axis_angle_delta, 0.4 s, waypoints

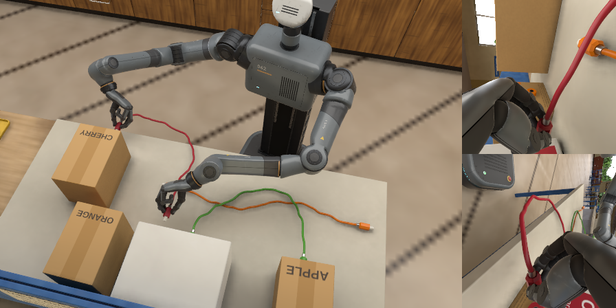R 470 -526 77, 70 8 -71, -29 94 -17, 15, tips 18 30 123, 25 62 125, 6 60 124, -14 43 56. L 701 -157 80, 71 3 -70, -17 98 -13, 14, tips 17 -29 123, 25 -61 125, 6 -58 125, -14 -43 56. Base. Camera 1124 301 1359, -48 -24 -84, -45 89 0

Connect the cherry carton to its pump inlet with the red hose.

right position: 0.1 0.0 -0.2; rotation: -0.30 0.51 0.81 0.5; gripper: 0.1; thumb: 0.5 2.7 -0.9; index: -0.1 -1.8 -0.7; middle: 0.0 -1.1 -0.6; ring: 0.0 0.0 0.0
left position: 0.3 0.2 -0.5; rotation: -0.68 -0.68 0.28 0.1; gripper: 0.0; thumb: 0.3 -1.9 -0.6; index: -0.1 1.2 -0.5; middle: 0.0 1.2 -0.7; ring: 0.0 0.0 0.0
base: 0.0 0.0 0.0
